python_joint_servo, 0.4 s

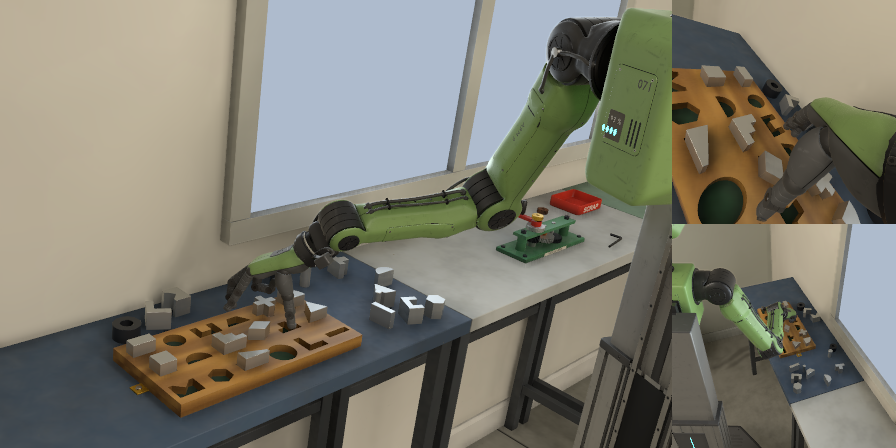R joints -4 28 91 -54 48, 472 -397 71, 9 -2 -100, 80 -60 8, 96, tips 15 -11 123, 23 106 124, 6 102 125, -10 40 66. Torso joints 905. Camera 940 860 786, -40 -84 -37, -92 38 12
arm.servo_j([-0.064, 0.489, 1.581, -0.941, 0.834])
arm.gripper.move(0.096)
arm.move_thumb(0.015, -0.011, 0.123)
arm.move_index(0.023, 0.106, 0.124)
arm.move_middle(0.006, 0.102, 0.125)
arm.move_ring(-0.010, 0.040, 0.066)
torso.move(0.905)

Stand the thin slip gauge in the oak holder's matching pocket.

arm.servo_j([-0.128, 0.520, 1.632, -0.902, 0.837])
arm.gripper.move(0.075)
arm.move_thumb(0.015, 0.004, 0.124)
arm.move_index(0.023, 0.093, 0.126)
arm.move_middle(0.006, 0.091, 0.125)
arm.move_ring(-0.010, 0.041, 0.065)
